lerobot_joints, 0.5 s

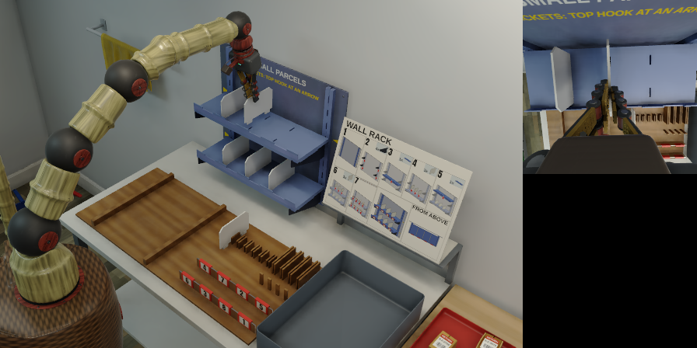R joints -24 38 11 44 0 72 0, 785 344 432, 23 11 -97, 42 -91 0, 3. Torso joints 259. Camera 93 -1260 1425, 33 73 -60, 91 -41 1
{"j1.pos": -24.3, "j2.pos": 37.9, "j3.pos": 10.5, "j4.pos": 44.0, "j5.pos": 0.2, "j6.pos": 72.5, "j7.pos": -0.2, "grip.pos": 2, "t1.pos": 258.5}

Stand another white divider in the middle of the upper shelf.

{"j1.pos": -24.3, "j2.pos": 37.7, "j3.pos": 11.1, "j4.pos": 44.6, "j5.pos": 0.2, "j6.pos": 71.0, "j7.pos": -0.3, "grip.pos": 0, "t1.pos": 258.6}
